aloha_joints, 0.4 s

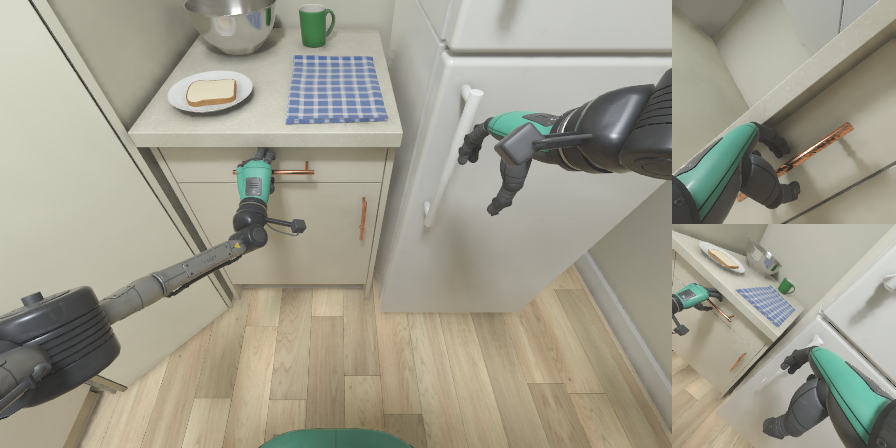R joints 90 80 -81 138 -127 63 -123, 451 -205 204, 17 2 -99, 97 17 17, 75, tips 15 2 125, 23 91 126, 6 92 125, -10 40 66, -22 39 59. L joints 49 21 -70 50 -82 -46 142, 718 163 -3, 88 0 -48, -48 0 -88, 42, tips 15 -18 124, 23 -73 126, 6 -75 125, -10 -40 66, -21 -39 60. Torso joints 250. Base. Head 0 44. Camera 131 0 497, 63 0 -77, 0 -100 0
[0.854, 0.365, -1.229, 0.874, -1.430, -0.810, 2.479, 0.43, 0.015, -0.018, 0.124, 0.023, -0.073, 0.126, 0.006, -0.075, 0.125, -0.010, -0.040, 0.066, -0.021, -0.039, 0.060, 1.566, 1.404, -1.410, 2.415, -2.211, 1.097, -2.155, 0.78, 0.015, 0.002, 0.125, 0.023, 0.091, 0.126, 0.006, 0.092, 0.125, -0.010, 0.040, 0.066, -0.022, 0.039, 0.059, 0.250, 0.000, 0.000, 0.000, 0.000, 0.768]

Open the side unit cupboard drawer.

[0.856, 0.363, -1.229, 0.867, -1.426, -0.802, 2.478, 0.30, 0.015, -0.024, 0.124, 0.023, -0.065, 0.125, 0.006, -0.067, 0.125, -0.010, -0.040, 0.066, -0.021, -0.039, 0.059, 1.567, 1.404, -1.410, 2.416, -2.211, 1.097, -2.155, 0.78, 0.015, 0.002, 0.125, 0.023, 0.091, 0.126, 0.006, 0.092, 0.125, -0.010, 0.040, 0.066, -0.021, 0.039, 0.059, 0.250, 0.000, 0.000, 0.000, 0.000, 0.770]
